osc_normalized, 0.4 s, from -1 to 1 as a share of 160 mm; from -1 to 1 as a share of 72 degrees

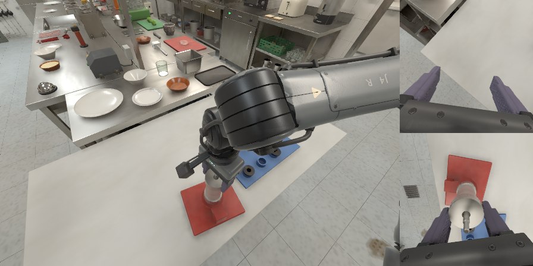R 371 -149 221, 0 0 -100, 96 29 0, 58. L 487 413 318, 44 -32 -84, -77 -62 -16, 94. Base. Camera 230 -33 617, 59 -28 -76, -43 -91 0

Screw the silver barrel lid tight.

[0.000, 0.001, 0.001, -0.001, 0.000, -0.587, -0.03, 0.000, 0.000, 0.000, 0.000, 0.000, 0.000, -1.00, 0.000, 0.000, 0.000]
